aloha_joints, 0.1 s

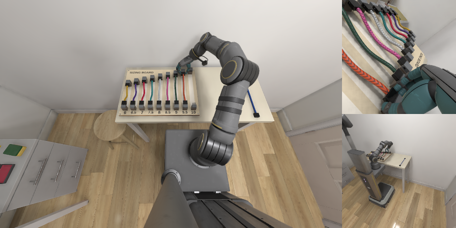R joints 21 51 30 68 15 68 -99, 551 78 850, 0 0 -100, -6 100 0, 26, tips 19 20 104, 16 59 105, 4 58 105. Torso joints 466. Base. Head 0 66. Camera 0 158 1415, 41 0 -91, 0 -100 0
[0.365, 0.889, 0.530, 1.185, 0.259, 1.192, -1.736, 0.32, 0.019, 0.020, 0.104, 0.016, 0.059, 0.105, 0.004, 0.058, 0.105, 0.466, 0.000, 0.000, 0.000, -0.001, 1.149]

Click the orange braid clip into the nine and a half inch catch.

[0.369, 0.879, 0.532, 1.194, 0.261, 1.194, -1.735, 0.41, 0.017, 0.016, 0.104, 0.016, 0.062, 0.105, 0.004, 0.064, 0.105, 0.466, 0.000, 0.000, 0.000, -0.001, 1.148]
